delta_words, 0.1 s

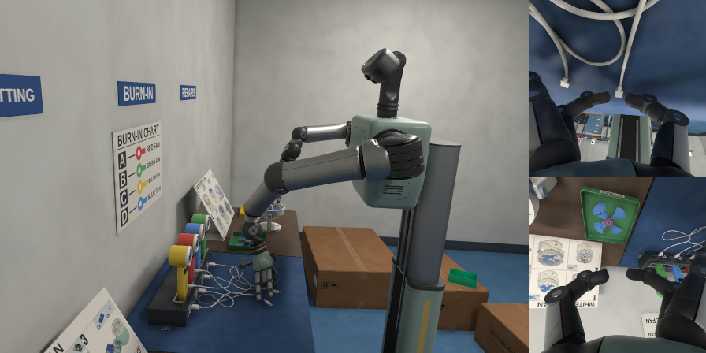R 34 468 1640, -45 89 -10, 22 0 -97, 22, tips 0 -21 129, 23 102 129, 0 19 131, -23 102 129. L 66 711 1229, 39 90 -21, 29 10 95, 18, tips 0 19 129, 23 -103 129, 0 -17 131, -23 -102 129. Base. Camera 724, 1 23 97, 100 -5 0

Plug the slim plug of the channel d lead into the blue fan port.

R right 0 open 1t500500500i500500500m500500500r500500500 L right 1 down 11 tipaway 0 open 1t500500500i500501500m500500500r500500500 B500500500
